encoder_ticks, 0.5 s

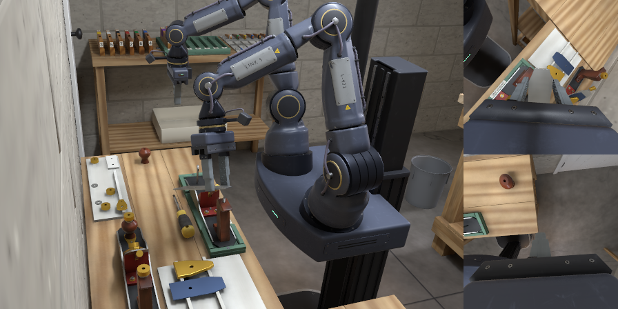R joints 14 5 -12 104 -19 64 -19, 354 -416 1031, 0 0 -100, 0 -100 0, 0. L joints -82 47 -70 107 -1 68 144, 372 133 1039, -1 45 -89, 79 55 27, 49. Torso joints 527. Base. Camera 651 1018 1612, -29 -83 -47, -95 30 6
2210,2102,1909,3227,1833,2772,1829,0,1112,2586,1254,3261,2033,2824,3681,49,527,0,0,2048

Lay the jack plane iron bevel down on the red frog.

2209,2101,1910,3227,1833,2773,1829,0,1108,2747,1439,3076,2022,3006,3574,39,527,0,0,2048
